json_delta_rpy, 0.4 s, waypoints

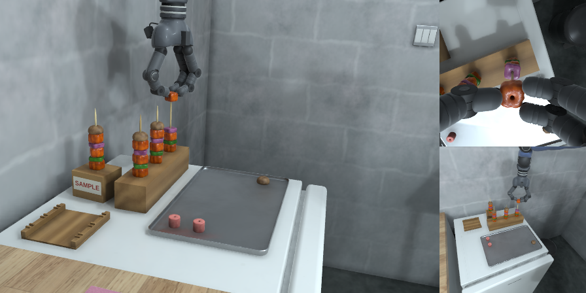R 840 -319 206, 0 0 -100, -54 -84 0, 18, tips 0 -22 158, 15 19 160, -15 18 160. Base. Camera 625 708 419, 8 -95 -31, -99 -11 6

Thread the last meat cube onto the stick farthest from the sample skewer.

{"arm": {"position": {"x": 0.2, "y": -0.2, "z": -20.6}, "grip": 0.02, "thumb": {"thumb_x": 0.0, "thumb_y": 4.4, "thumb_z": -2.2}, "index": {"index_x": 0.0, "index_y": -4.3, "index_z": -1.8}, "middle": {"middle_x": 0.0, "middle_y": -3.9, "middle_z": -1.7}}}
